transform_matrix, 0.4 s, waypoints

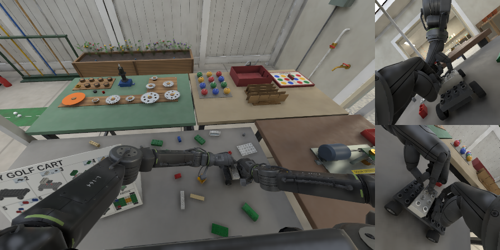R 368 -281 797, 1 1 -100, 100 3 1, 0, tips 14 33 89, 17 42 88, 6 37 57, -9 35 50, -18 34 45. L 379 -241 817, -9 -63 -77, 0 77 -64, 0, tips 18 -37 67, 14 -42 105, 5 -37 63, -8 -34 56, -19 -32 50. Base. Head -4 49. Camera 128 -5 1434, 66 -5 -75, -7 -100 0
right matrix: -0.030 1.000 0.009 0.368 1.000 0.029 0.009 -0.281 0.009 0.009 -1.000 0.797; gripper: 0.000; thumb: 0.014 0.033 0.089; index: 0.017 0.042 0.088; middle: 0.006 0.037 0.057; ring: -0.009 0.035 0.050; little: -0.018 0.034 0.045
left matrix: -0.996 0.003 -0.090 0.379 0.060 0.771 -0.634 -0.241 0.068 -0.637 -0.768 0.817; gripper: 0.000; thumb: 0.018 -0.037 0.067; index: 0.014 -0.042 0.105; middle: 0.005 -0.037 0.063; ring: -0.008 -0.034 0.056; little: -0.019 -0.032 0.050
base: 0.000 0.000 0.000
head: -0.074 0.852

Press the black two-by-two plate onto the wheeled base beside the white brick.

right matrix: -0.028 1.000 -0.002 0.366 1.000 0.028 0.005 -0.283 0.005 -0.001 -1.000 0.790; thumb: 0.014 0.035 0.090; index: 0.016 0.041 0.090; middle: 0.005 0.037 0.056; ring: -0.009 0.034 0.050; little: -0.018 0.035 0.045
left matrix: -0.996 0.002 -0.093 0.378 0.061 0.773 -0.631 -0.239 0.070 -0.634 -0.770 0.832; thumb: 0.019 -0.038 0.068; index: 0.014 -0.042 0.104; middle: 0.005 -0.036 0.063
